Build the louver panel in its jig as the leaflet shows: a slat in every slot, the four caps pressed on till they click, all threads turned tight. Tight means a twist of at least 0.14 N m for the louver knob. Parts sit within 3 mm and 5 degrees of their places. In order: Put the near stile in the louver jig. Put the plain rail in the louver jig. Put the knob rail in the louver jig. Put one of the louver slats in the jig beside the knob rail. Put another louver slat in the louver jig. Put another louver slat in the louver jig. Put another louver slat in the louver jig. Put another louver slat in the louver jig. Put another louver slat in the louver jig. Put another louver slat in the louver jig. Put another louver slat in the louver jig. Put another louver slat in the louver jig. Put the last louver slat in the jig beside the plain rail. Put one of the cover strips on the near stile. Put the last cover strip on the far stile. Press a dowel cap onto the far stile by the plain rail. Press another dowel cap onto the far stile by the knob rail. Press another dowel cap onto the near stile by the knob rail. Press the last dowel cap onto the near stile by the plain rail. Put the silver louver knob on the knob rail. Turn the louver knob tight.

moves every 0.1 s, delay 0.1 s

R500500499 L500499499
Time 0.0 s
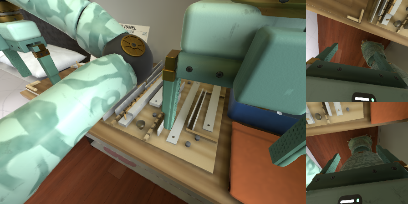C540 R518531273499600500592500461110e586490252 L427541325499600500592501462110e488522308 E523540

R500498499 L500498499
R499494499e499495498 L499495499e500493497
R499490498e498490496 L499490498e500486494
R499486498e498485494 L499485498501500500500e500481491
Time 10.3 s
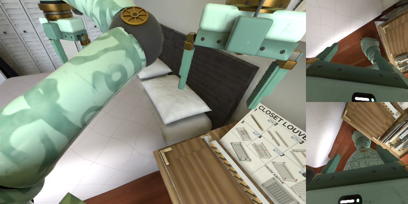C540 R525533297490599496592508461110e590491258 L438543352499600500592501462110e492513310 E523540

R481494481493502515500e510506498
R479491479491502517500e511507498
R477488477490503518500e512509498
R476483476488505520500e514510498
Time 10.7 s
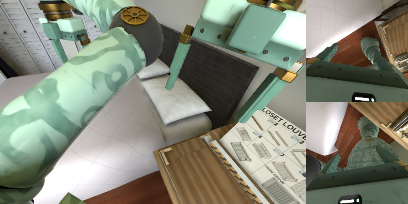C540 R517531290469594487587523457110e594493258 L438543352499600500592501462110e492513310 E523540

R474478477486507523500e515512498
R473472481484511526500e517515498
R473466488480515528500e517519499
R475461499477518529500e516521501
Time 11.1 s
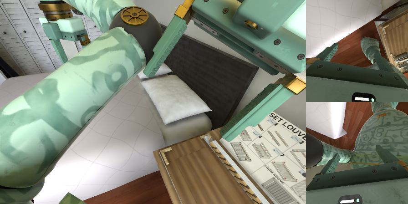C540 R506522280438575475571539442110e600498257 L438543352499600500592501462110e492513310 E523540

R479458510474521529500e515523502
R485454520470524529500
R494454529466524529500
R504454538462524530500
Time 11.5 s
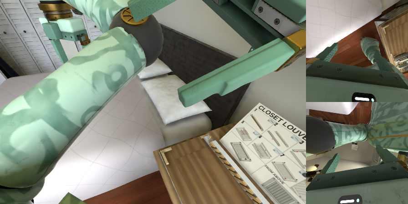C540 R497504284408532479532532411110e606507257 L438543352499600500592501462110e492513310 E523540

R514457547459524530500
R525464554455524531500
R535475560452523532500
R544489564451522532500
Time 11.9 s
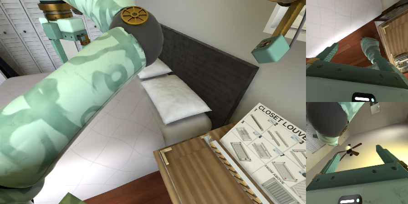C540 R503486303402484509495477403110e612518257 L438543352499600500592501462110e492513310 E523540

R552504565449521532500
R558520563448520533500
R561537558448520533500
R561553550448520532500
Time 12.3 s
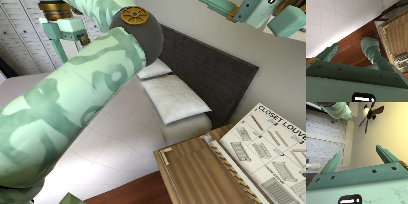C540 R525487331425468557498414449110e617530254 L438543352499600500592501462110e492513310 E523540

R559567540449520531500e508528490
R556577527451521529500e506528491
R552585515452521527500e506526489
R547588502454522525500e504523490
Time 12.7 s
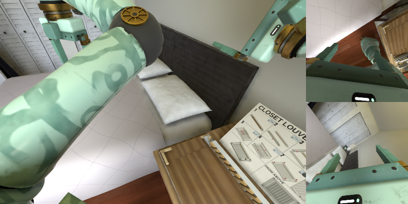C540 R550514348456498590537409516110e621542250 L438543352499600500592501462110e492513310 E523540

R542588489456522522500e504521488
R537585478458522518500e504520488
R532580469460521515500e503518488
R528574462462520512500e502516489
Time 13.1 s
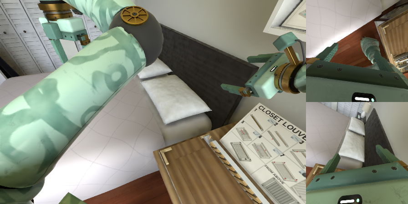C540 R568551345477546586573450546110e623552244 L438543352499600500592501462110e492513310 E523540

R524565457465519509500e502515488
R521557453468517506500e502514488
R519549452470515504500e502512489
R518541454473514502500e501511490
